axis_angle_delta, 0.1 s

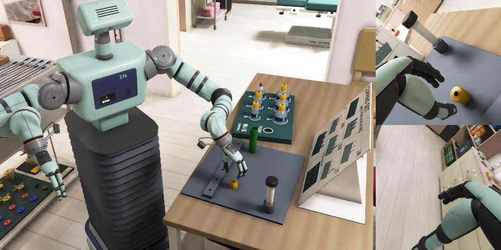R 428 -366 231, 0 0 -100, 100 0 0, 81, tips 13 -10 103, 18 89 104, 3 90 105. L 563 206 71, 0 0 -100, -95 -30 0, 39, tips 12 -13 105, 20 -65 105, 5 -65 105. Base. Camera 1306 -507 925, -69 48 -53, 59 81 -3

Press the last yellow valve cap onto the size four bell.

right position: 0.0 0.0 0.0; rotation: -1.00 -0.03 -0.01 0.1
left position: 0.0 0.1 0.0; gripper: 3.9; thumb: 0.0 -0.1 0.0; index: 0.0 0.0 0.0; middle: 0.0 0.0 0.0
base: 0.0 0.0 0.0
